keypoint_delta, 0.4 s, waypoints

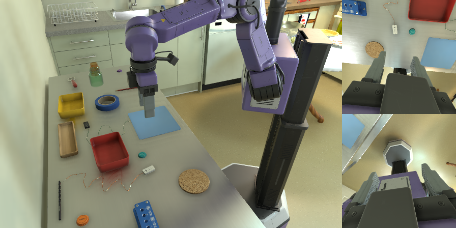R 128 219 1159, 0 100 0, 23 0 97, 94. L -74 395 618, 0 100 0, -31 0 95, 56. Base. Camera 635, 0 56 83, 100 1 0

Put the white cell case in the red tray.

R500500500 L501599489489500486512500513 B500500500
